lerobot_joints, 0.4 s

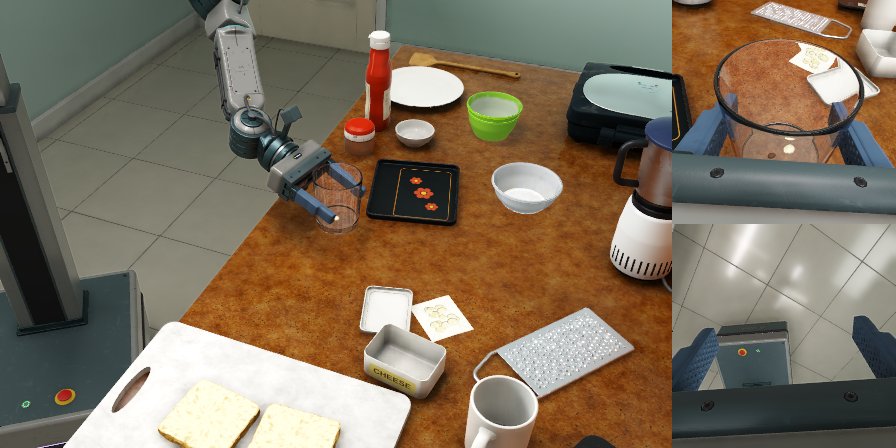R joints 48 0 68 0 -116 0, 725 -238 224, 0 0 -100, 0 -100 0, 110. L joints -19 45 92 -38 -40 -83, 488 667 88, 72 62 -31, 65 -76 1, 78. Torso joints 915. Camera 1413 436 793, -76 18 -62, 24 97 -1
{"right_j1.pos": 48.0, "right_j2.pos": 0.0, "right_j3.pos": 67.7, "right_j4.pos": 0.0, "right_j5.pos": -115.6, "right_j6.pos": -0.1, "right_grip.pos": 100, "left_j1.pos": -19.0, "left_j2.pos": 45.5, "left_j3.pos": 92.2, "left_j4.pos": -37.8, "left_j5.pos": -40.1, "left_j6.pos": -83.4, "left_grip.pos": 71, "t1.pos": 915.2}

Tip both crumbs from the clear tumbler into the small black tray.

{"right_j1.pos": 48.0, "right_j2.pos": 0.1, "right_j3.pos": 67.8, "right_j4.pos": 0.1, "right_j5.pos": -115.6, "right_j6.pos": -0.1, "right_grip.pos": 100, "left_j1.pos": -17.0, "left_j2.pos": 51.5, "left_j3.pos": 79.7, "left_j4.pos": -36.7, "left_j5.pos": -36.8, "left_j6.pos": -74.5, "left_grip.pos": 62, "t1.pos": 915.3}
